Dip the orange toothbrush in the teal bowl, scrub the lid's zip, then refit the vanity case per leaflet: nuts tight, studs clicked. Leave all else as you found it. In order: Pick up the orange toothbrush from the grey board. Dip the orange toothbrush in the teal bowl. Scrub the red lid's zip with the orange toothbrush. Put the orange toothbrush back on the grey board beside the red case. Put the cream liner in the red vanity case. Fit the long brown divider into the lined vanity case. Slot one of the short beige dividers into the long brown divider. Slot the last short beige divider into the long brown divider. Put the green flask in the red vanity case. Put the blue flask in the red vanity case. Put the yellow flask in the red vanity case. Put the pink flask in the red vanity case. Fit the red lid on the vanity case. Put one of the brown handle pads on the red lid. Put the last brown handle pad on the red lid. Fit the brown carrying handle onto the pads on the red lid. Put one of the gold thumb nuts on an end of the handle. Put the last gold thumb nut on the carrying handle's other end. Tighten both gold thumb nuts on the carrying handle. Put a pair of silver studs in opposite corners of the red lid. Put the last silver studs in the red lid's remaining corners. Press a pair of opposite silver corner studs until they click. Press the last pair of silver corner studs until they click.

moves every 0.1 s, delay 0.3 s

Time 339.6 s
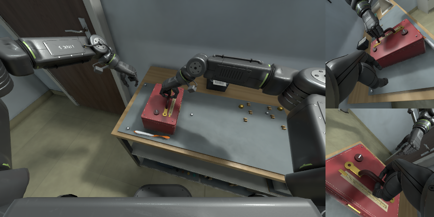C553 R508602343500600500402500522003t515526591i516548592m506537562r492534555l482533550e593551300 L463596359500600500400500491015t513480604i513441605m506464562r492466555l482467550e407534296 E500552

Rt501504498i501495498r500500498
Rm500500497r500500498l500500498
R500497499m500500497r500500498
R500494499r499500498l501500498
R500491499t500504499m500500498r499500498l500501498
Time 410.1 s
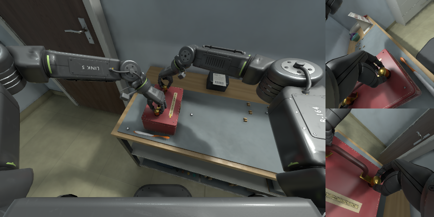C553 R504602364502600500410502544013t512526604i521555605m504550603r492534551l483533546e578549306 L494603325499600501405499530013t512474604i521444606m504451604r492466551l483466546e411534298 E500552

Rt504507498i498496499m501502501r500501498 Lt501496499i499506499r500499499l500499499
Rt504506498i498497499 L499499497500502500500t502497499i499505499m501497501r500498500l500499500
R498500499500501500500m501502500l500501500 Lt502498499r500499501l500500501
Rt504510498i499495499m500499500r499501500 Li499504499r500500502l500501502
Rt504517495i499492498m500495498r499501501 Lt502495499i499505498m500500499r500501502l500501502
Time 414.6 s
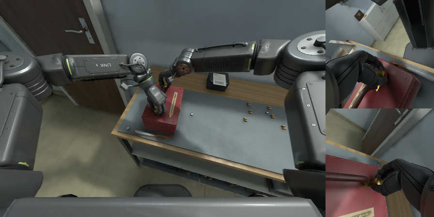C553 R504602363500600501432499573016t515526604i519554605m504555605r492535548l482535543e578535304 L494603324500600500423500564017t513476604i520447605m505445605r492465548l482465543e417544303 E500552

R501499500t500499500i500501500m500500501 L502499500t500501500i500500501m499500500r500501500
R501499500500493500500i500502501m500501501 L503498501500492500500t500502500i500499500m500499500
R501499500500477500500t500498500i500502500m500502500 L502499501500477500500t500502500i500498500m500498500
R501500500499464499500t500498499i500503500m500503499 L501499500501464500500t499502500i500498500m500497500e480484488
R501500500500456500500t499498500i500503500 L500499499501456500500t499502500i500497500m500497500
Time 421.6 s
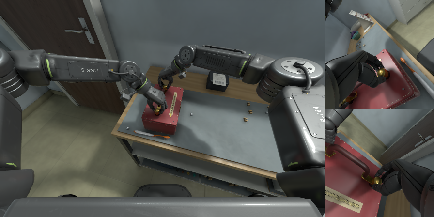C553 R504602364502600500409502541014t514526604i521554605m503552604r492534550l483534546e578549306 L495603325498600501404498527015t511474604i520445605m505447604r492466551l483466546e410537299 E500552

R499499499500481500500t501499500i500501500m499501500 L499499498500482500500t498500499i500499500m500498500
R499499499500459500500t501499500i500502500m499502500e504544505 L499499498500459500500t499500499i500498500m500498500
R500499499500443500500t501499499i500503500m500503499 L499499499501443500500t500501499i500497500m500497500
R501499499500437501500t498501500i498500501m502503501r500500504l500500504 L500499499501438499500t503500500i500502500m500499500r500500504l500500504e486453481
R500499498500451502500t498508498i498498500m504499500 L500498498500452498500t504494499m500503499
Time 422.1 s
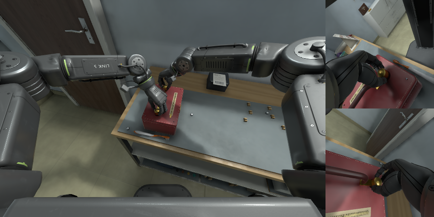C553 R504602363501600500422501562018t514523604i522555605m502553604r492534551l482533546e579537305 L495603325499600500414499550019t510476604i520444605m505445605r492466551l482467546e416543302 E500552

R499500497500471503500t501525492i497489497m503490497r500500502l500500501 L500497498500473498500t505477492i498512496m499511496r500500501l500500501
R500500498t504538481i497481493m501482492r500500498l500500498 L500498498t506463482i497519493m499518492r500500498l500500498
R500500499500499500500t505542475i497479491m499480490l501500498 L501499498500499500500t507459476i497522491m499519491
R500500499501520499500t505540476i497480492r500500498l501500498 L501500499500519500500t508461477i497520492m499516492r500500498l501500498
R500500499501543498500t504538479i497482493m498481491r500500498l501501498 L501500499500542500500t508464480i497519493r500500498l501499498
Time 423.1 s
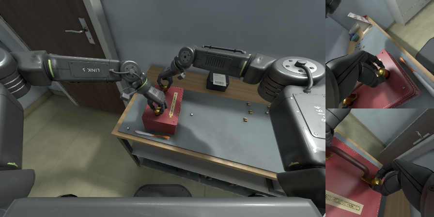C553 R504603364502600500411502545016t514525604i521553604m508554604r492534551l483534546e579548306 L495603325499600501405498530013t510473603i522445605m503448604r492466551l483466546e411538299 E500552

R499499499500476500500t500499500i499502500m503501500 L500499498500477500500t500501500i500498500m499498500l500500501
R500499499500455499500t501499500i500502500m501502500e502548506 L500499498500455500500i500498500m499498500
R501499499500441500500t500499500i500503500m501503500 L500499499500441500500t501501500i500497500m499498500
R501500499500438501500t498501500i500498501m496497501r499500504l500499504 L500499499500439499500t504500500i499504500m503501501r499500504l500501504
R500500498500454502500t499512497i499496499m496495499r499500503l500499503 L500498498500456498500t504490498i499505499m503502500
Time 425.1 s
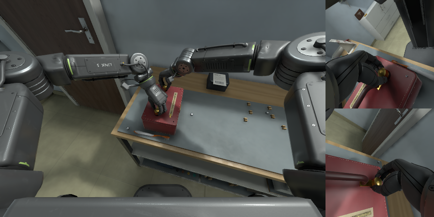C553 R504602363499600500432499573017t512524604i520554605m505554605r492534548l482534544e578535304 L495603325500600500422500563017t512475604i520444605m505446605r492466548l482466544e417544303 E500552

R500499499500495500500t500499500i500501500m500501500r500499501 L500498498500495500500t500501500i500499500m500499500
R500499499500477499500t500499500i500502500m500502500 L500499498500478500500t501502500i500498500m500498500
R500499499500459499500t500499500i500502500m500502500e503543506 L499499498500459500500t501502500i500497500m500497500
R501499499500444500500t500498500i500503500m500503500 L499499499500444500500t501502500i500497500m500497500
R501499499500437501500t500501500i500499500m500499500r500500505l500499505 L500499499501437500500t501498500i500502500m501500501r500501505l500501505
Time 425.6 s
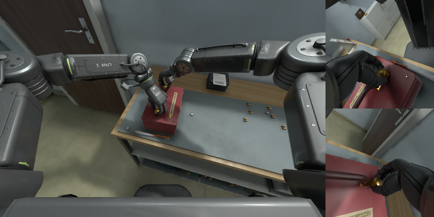C553 R504602363500600500429500571020t512523605i520556605m505555605r492534548l482534543e578536304 L495602325500600500420500560019t512477605i520444606m505446605r492466549l482466544e417544303 E500552

R500500498500449502500t500506499r500500507l500499507 L500498498500450499500t501495499m501500500r500500507l500502506
R500500498500469502500t501519495i499491498m500491497r500500505l500499505 L500497498500471498500t502481495i499509498m500507498r499500504l500501504
R500500498t504532485i498484494m499485493r499501500l501500500 L500498498500488498500t500499500i500504500m500503500r499500503l500500502
R500500498500498500500t505540477i497479491m499481490r500500498 L501500498500498499500t502488497i499506499m500505499r499500500
R500500499500518500500t505536480i497481492m500483492r500500498 L501500499501517500500t503476491i498513496m500509496r500499498l500500498
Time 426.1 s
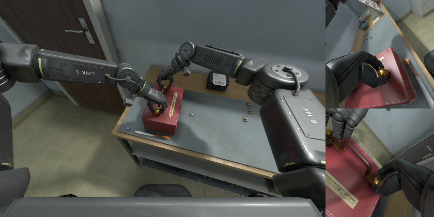C553 R504602363501600500400501505020t513523604i520557605m505556605r492534554l482533548e575552307 L495603325499600500400499491020t512477605i520444605m505444605r492466554l482467549e410531296 E500552

R499500499500541499500t504535481i498481493r500500498l500500498e522479493 L500500499500541501500t505470487i498514495m499511495r500500497l501500498e497523507
R499500499500557500500t503532483i499482493m503487494r500500498 L500500499500557500500t504476491i499511496m499507497e511548518
R499500497500561501500t502530486i499484495m499487495r500500498l500500498e511449492 L501499498499562499500t503480492m500508497r500500498l501499498
R499499497501552502500t503517494i498492498m498493497r500500499l500500499 L501499498499553498500t501489496i499507498m500504498l500500499
R500499498501532502500t504502500i499501500m499499500r500500501l500500501 L500499498499534499500t500499500i499500500m501500500r500500501l500500501
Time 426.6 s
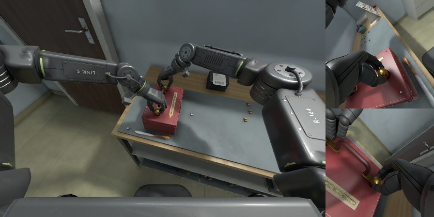C553 R504603364501600500403501526015t513526604i520554605m507553604r492534552l482533547e576552307 L494603325498600501401498511015t512473604i520444606m505447604r491466552l482467548e410533297 E500552

R500498499500507501500t504499500i499502500m500501500 L500498498500508500500t501500500i500498500m500499500
R499499499500478500500t503499500i499503500m501502500 L499498499500478500500t501500500i500498500m500498500l500500501
R499499499500457499500t503499500i499503500m501502500e502543505 L499499499500456500500t500501500i500498500m500497500
R499499499500442500500t502499500i499503500m501503500 L499499499500442500500t500501500i500497500m500497500
R500499498500438501500t500501500i500498500m499501500r500500504l500500503 L500499498500438500500t501499500i500503500m500501501r500500503l500500502
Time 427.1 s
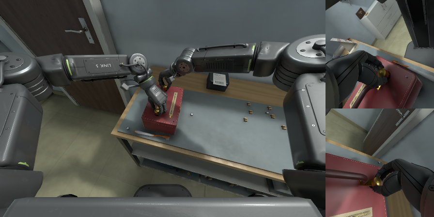C553 R504602363500600500428500570019t511523604i520556605m506554605r492534551l482533547e579536304 L495603324500600500419500559019t512477605i520444605m505446605r491466553l482467548e417544303 E500552

R500499498500452502500t499501500 L500498498500454499500t502491498i500505499m500503500r500500502
R500500498t499501500m499501500 L500498498500474498500t503475491i499513496m500510496r500499500l501500500
R500500498500489501500i501501501 Lt505463481i497518493m499516492r500500497l501500498
R500501499500501500500t501519494i499494498m500493497r500500499l500500499 L501499498501501499500i497518493
R500500499501522499500t504534485i498485495m499484494r500500497l500500498 L501499499501522500500t506468484m500514494r500500498l501500498
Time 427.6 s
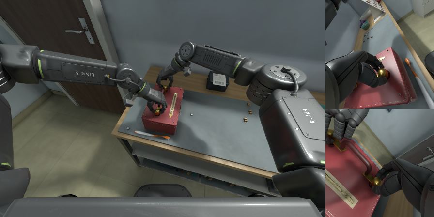C553 R504602363500600500400500504022t513522605i519556605m505557605r492534555l482533549e575553307 L495603325499600500401499490018t512476604i520444605m505445605r492466555l482467550e409532296 E500552

R501500499501545499500t506543474i497479490m499479490l501500498e524476493 L501499499500544500500t507470485i498517494m501512494r500500498l500500498e498524507
R500499499501558500500i498480491m499483492l501501498e522458491 L501499499499558500500t506473488i498515495m501510496r500500498e516545519
R500499498501561501500t506539478i498480492r500500498 L502499498499562499500t504479492i499511497m500508497
R499498498501548502500t502520492i500490497m501493497r500500499l500500499 L501498498499550499500t502489497i499505499m500504499
R499498498500529502500t500499500i499500500m500501500r500500501l500499501e492471498 L500498498499530499500t500499500i500501500m500501500r500500501l500500501
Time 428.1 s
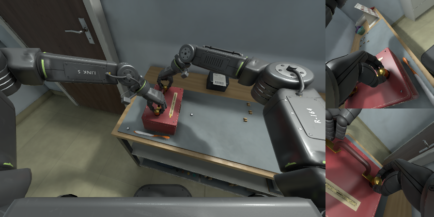C553 R504603363502600500404502529015t513526604i518555604m503552603r492534553l482533548e577552307 L494603325499600501401499514014t511473604i520444605m505447604r492466551l482467546e409534297 E500552

R499498498500501501500t500499500i499501500m500502500 L500498498500501500500t500501500i500499500m500499500
R499498499500473500500t501499500i499502500m500502500l500500501e504527503 L500499498500474500500i500498500m500498500
R500498499500453499500t501499500i499503500m500502500 L499499498501453500500t500501499m500498499
R501499499500440500500m500502500 L500499499501440500500t500502499i500497499m500497499
R500499499500440501500t500501500i501498501m502499502r500500502l500499502 L500498498500440499500t502500500i500504500m500502500r500500504l501500503
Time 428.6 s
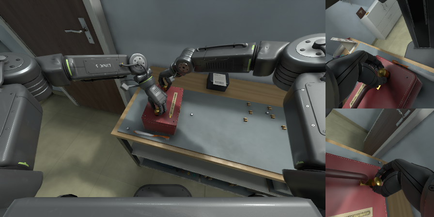C553 R504602363500600500427500569019t512523604i519556605m504554603r492534553l482533548e578536304 L495603325500600500418500558019t511476605i520443605m505446605r492466551l482467547e417544303 E500552

R500500498500456502500t500500501 L500498498500458498500t503489498i500506499m500504499
L500498498500478498500t505473490i498514496m500512496r500499501l500500501
R500500498500491501500t501511497i500496498m500496498 L500499498500492499500t507460478i497520492m499517491r500500498l500500498
R500500499500504500500t503528489i498488495m499489494r499500498l500501498 L501500498500504500500t507461477i497521491m499518491
R500500499500527499500t503526490i498489496m499490495l501500498 L501500499500527501500t507463479i498520492m499517492r500500498
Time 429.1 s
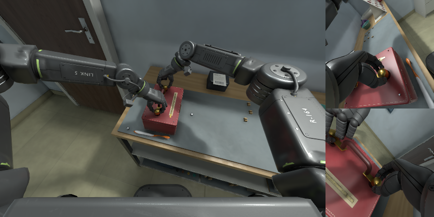C553 R504602363500600500400500503021t513522605i520556606m505555605r492534555l482532550e574552307 L495603325499600500401499489018t511475604i520444605m505446604r492466555l482467549e409531296 E500552

R500500499501549499500r500500497 L501499499500548500500t507465480m501515493r500500498l501499498
R500499498501560500500t504528488i498488496m500489495l501501498e521458491 L501499498499560499500t506468484i498517494m503511495r500500498
R500499498501559502500t504530486i498486495m500488494r500500498l501500498e505447493 L501499497499561499500t506475489i497513495m503504498r500500498l500500498
R500499498501544503500t503528487m500489495r500500498 L501499496499546499500t506482494i496510497m502502499r500500498l500500498
Rt502526489i499488496m499490496r500500498l500500498 L500499495499527499500t505489496i497508498m502500500r500500498
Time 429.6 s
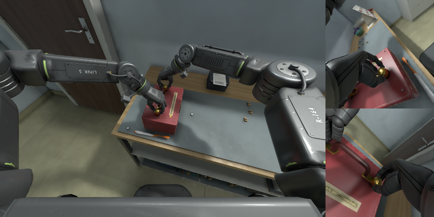C553 R504603363502600500406502533016t513525604i519554605m505553604r492534553l483533548e577551307 L495603325498600501402498518011t510471603i522445605m502451603r492466551l482466546e409536298 E500552

Rt502524490i499489496m499491496r500500498 Lt504493498i497506499m502498501r500499498l500499498
Rt502522491m499492496r500500498l500500498 Lt504494499i498505499m502497502
Rt503520492i498491497m500493497r500500498l500501498 Lt504493498i498508498m501498501
Rt503519493r500501498 Lt505489497i498509497m501500500r499499499
Rt501512497i499495499m500496499r500500499 Lt503493498i499505499r500499500
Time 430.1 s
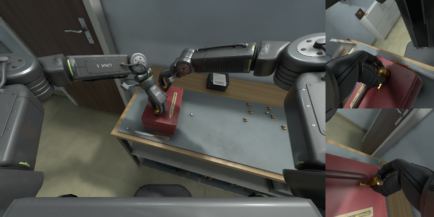C553 R504603363500600500431499573016t512525604i520554605m505553604r492534550l482533545e578536304 L495603325500600500422500563014t510473604i521443605m504449603r492466548l482466544e417545303 E500552

R499498499500501500500t500502500i500499500m500499500r500500501l500499501 Lt501499500i500501500m500501500r500501500
R499498499500494500500t500499500i501501500m500501500l500499501 L499499496500494500500t500501500i500498500m500499500r500501500
R499499499500476499500i500501500m500502500 L499499496500476500500t501501500i500498500m500498500
R500499499499458499500t500499500i500502500m500502500e502545506 L499499496500458500500t501502500i500497500m500497500
R500499499499443499500t500499500i500503500m500503500 L499499497500443500500t502502500i500497500m500496500
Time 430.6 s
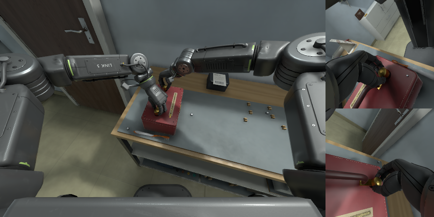C553 R504602363500600500431499573018t512523604i520555605m505553605r492534549l482533544e578535304 L495603325500600500422500563015t509474604i520444605m504449604r492466548l482465543e417545303 E500552

R500499498499437501500t500501500i500499501m500499501r500500506l500500506 L500499498500437500500t504500500i500502500m501497501r500500508l500502507e485452481
R500499497500450502500t501508499i500498500m500498500 L500498498500451498500i499505500m501497501
R500500497500471503500t503526491i498489497m500489496r500501503l500500503 L500497498500472498500t502500500
Rt505539480i497482493m499483491r500501498l500501498 L500498497t502494499i499502499m500501500
R500500499500499500500t505538478i497481492m499482490l501500498 L501500498500500500500t504477493i499508497m500509497r500500499l501499499
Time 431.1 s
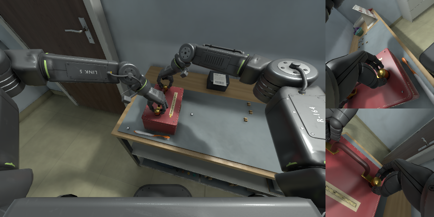C553 R504602363502600500401502515022t512521604i520557605m505555605r492533552l482533547e577550306 L495603325498600500400498500022t511478604i520442605m505444604r492467551l482467546e410536298 E500552

R499500499501520499500t505536481m500483492l501501498 L501501498500520500500t505471489i499511496m500512495r500500497l501500498
R499500499501543499500t505533483i499482493m502485493r499500498l501501498 L500500499500543500500t505470487i499513496m500512495
R499500499501557500500t504531485i500483494m502487494r499500498l500500498e523462491 L500500498500558500500t506468485i498514495m499512495l501500498
R500500497500561501500t503528488i500487496m499489495r500500498l500500498 L500499498499562499500t506467483i497516494m499514494r500500498l501500498
R500499497500550502500t501515495i499494498m499494498r500500499l500500499e497453495 L501499498499552498500t503482494i498509497m499507497r500500499l500500499
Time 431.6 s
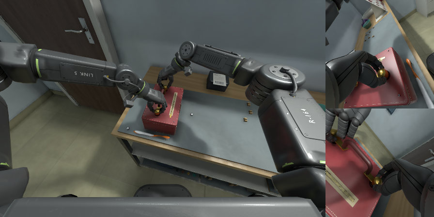C553 R504603363501600500401501511015t513526604i518555605m504553604r492534552l483534547e574553307 L495603325499600500400499496016t511475604i520446604m505447604r492466554l482467548e410530296 E500552

R499499498500531502500t501500500i499500500m501500500r500500501l500500501 L500499498499533499500t500501500i501500500m501500500r500500501l500500501
R499499498500504501500t501499500i498501500m501501500 L500498498500505499500t500502500i501499500m501499500
R499499498500476500500t501499500i499502500m501502500 L500499498500476500500t500502500i501499500m501498500
R500499499500455499500t501499500i499503500m500502500r500500501e501546506 L500499498500455500500t500501500i500498500m500498500
R500499499500441500500t501498500i499503500m500502500 L500499498500441500500t500501500i500498500m500498500
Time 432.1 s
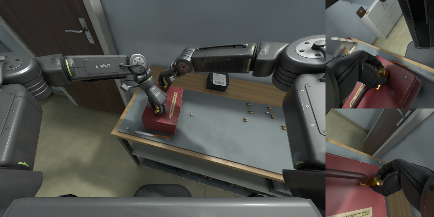C553 R504602363500600500430500572018t511523604i520555605m505554605r492534550l482534546e579537304 L495603324500600500421500561018t511476604i520445605m505446604r492466553l482467547e416544303 E500552

R501499499500438502500t500501500i501498501r500500504l500499504 L500499498501439499500t502499500i500502500m500498501r500500502l500500502
R500500498500454503500t500501500 L500498498500456498500t503489498i499504500m500503500
R500500498500475502500t500501500i501496500 L500497498500477498500t504472490i498513497m499512496r500500499l500499500
Rt501511497i499496498m500496499 L501498498t507460478i497519492m499519491l500500498
R500501499501502500500t503527490i498489496m499488496r500500498l501500498 L501499499500502500500t508459476i497520491m499518491
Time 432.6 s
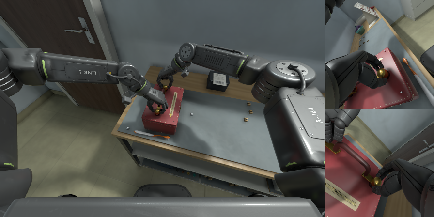C553 R504602363501600499401501512022t513522604i519557605m505557605r492534553l482533548e577551307 L495603324498600500400498497022t511478604i520444605m506443605r492466554l482467549e410535297 E500552

R501500499501525499500t505539479i497482492m499482491e517488496 L502499499500524500500t508462478i497521491m499518491r500500498l501500498
R500500499501547499500t506541476i498480491m499483491 L501499498500546500500t508465481i498518493m498516492r500500498l501500498
R500499498501559500500t506539478m499483492r500500498l501500498e522459491 L501499498500560499500t507468484i500516495m497514494r500500498
R500499498501560502500t505537480i497481492m499484492r500500498e507449493 L501499498499562499500t506474489i501513496m497511495r500500498l500500498
R500499497501545503500t506533483i494485495m500486494r500500498l500500498 L501499498499548498500t504479492i500510497m499509497r500500498l500500498
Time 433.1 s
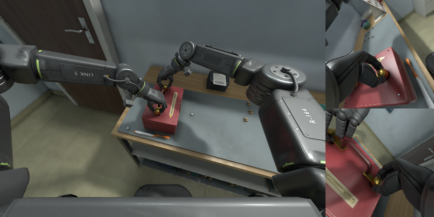C553 R504603363501600500401501514016t513525604i519554605m505553604r492534553l482533548e574553307 L495603324499600500400499499015t510474604i517446605m508446604r492466552l482467547e409532296 E500552

R499498497500526502500t509526488i494489496m502493496r500500498l500500498 L501499497499528499500t503483494i499508497m500505498r500500498
R498498498t509518493i496491497m502496498r500500498 L500499497500512499500t502487496i499506498m500503499r500500498l500499498
R497498498500503500500t508512497i497492498m501499500r500500498l500500498 Lt501490497i499504499m500501499r500499498
Rt507508498i497494498m501501500r500500498 Lt501489497i499505499
Rt505506499i497495499m501502501l500501498 Lt501483495i499507498m500504499l500499499
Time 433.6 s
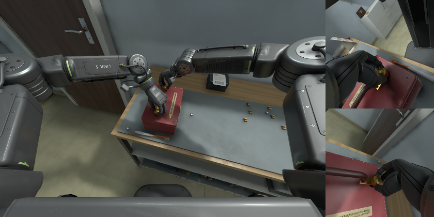C553 R505603363500600500431500572012t509528603i522555605m504550603r492534551l482533546e579537304 L495603324500600500421500561016t512475604i520445605m505447604r492466549l482467544e416545302 E500552

Rr500501498 Lt502478492i499510497m500507498r499499499
Rt503505499i499497499r500501499 L500499498t501484495i499507498m500505498
Rt501502500i501499500m500499500r500500501l500499501 Lt501497499i500502499m500501499r500500501
R497499497500495500500t500500499i501501500m500500499l500499501 L500498499500495500500t501501500i500499500m500499500r501501501l500501501
R497499497500477499500t500499500i501502500m500501500 L500499499500478500500t501502500i500498500m500498500
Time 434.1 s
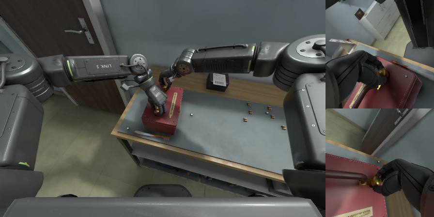C553 R504603363500600500432500573017t511525604i520556605m504552604r492534548l482534543e579536304 L495603324500600500422500563016t512475604i520445605m505447604r492465547l482465543e417545303 E500552

R497499497500459499500t501499500i500502500m500502500e502542505 L500499499500460500500t500502500i500497500m500497500
R498499498500444500500t502498500i500503500m500503500 L499499499500445500500t500502500i500497500m500497500
R500500498500439501500t503500500i499497500m501502501r500500506l500500506 L499499499501439499500t501499500i500501500m501501501r499500507l501501507e484458482
R500499498500452502500i499495500m501502501 L500498499500453498500t501499500i500503500m501503501
R500500498500472502500t501500500m501502501 L500498498500474498500
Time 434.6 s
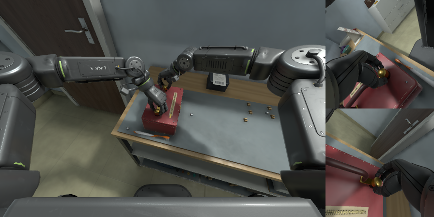C553 R504602363502600500414501551021t510522604i521558605m504554604r492534549l482533544e579541305 L495603325499600500407499538022t512478604i520443605m505444604r493466548l482466544e413543301 E500552

Rt501507499i499498499m500498499 L500499498500490499500i500504500m500503500
R501501499500499500500t503524492i498490497m500489496r500500499l501500499 L500500499500499500500i500500501m500501500
R501500499500518500500t504533485i498485494m499484493r500500497l501500498 L500500499500518500500t501486496i499505498m499506497r500500499l500500499
R500500499500538499500t503527489i498487495m499488495 L500500499500539500500t503474490i498511496m499512494r500500497l500500498
R500500500500552500500t503529487i498486495m499486494l501500498e521468492 L500500499500555500500t503472489i498512495m499513494
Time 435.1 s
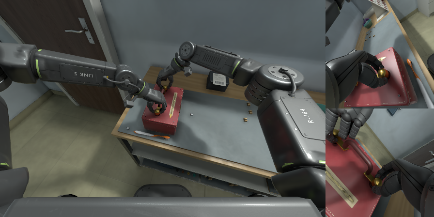C553 R504603363500600500400500502019t513523604i520554605m505556605r492534555l482533550e574554307 L495603325500600500401500488020t512478604i520445605m506446606r492466555l483467550e409530296 E500552

R499500499500556501500t504534482i497483493m500483492r500500498l501500498 L501499498499560499500t503470486i498515494m499514493l501500498
R500499499501543502500t504538478i498481492m500482491r500500498 L501499498499547499500t504466482i498519492m499517491r500500498l501500498
R500499499501525502500r500500498l500500498 Lt505463479i498520492m500518491r500500498
Rt503536480i497482492m500483492r499500498l500500498 Lr500500498l500500498
Rt503533482i495485493m502487493r499500498 L500499498500503500500t504465481m504513493r500500498l500500498
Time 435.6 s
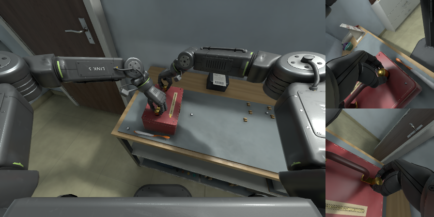C553 R504603363501600500418501557015t514525604i519553605m505554604r492534551l483533547e580545305 L495603325499600500412499547015t513475604i519445605m504449604r492466552l483467548e413542301 E500552

Rt503529486i495487495m502489495r500501498l500500498 Lt503468483i499518493m503512493r500500498
Rt502525489i497488496m501490495l500501499 Lt502472487i500514495m502511494r500500498l500500498
Rt502523491m501491496r500501499l500501499 Lt501476490i499511497m500509496r500499498
Rt501514495i498493497m501494497 Lt501485495i499507498m499506497r500500499
Rt500503499i500498499m500499499r500499500l500499500 L500498498t501497500i499501500m500502500r500500501l500500501
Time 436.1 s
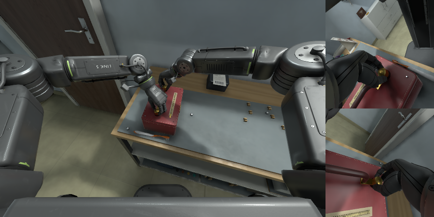C553 R504603363500600500427499568014t513526603i522553605m503552604r492534549l482533544e580539304 L495603325500600499420501560014t513474604i520446605m505449604r492466549l482467545e416545303 E500552

R499498499499493499500t500499500i501500500m500501500 L500498498501492500500t501500500i499499500m501500500
R499498499499474499500i500501500m500501500 L500499498501473501500t501501500i499498500m500499500
R499499499499456499500t500499500i500502500m500502500 L499499499501453501500t501500499i499497499m500498499
R500499499500444500500t500499499i500503500m500503500 L499499499501440500500t501501499i500497499m500498499
R500499498500447502500t500513497i497494499m502496499r500500507l500500506 L499498498500444499500t501499500i501503500m500499500r500500506l500500505
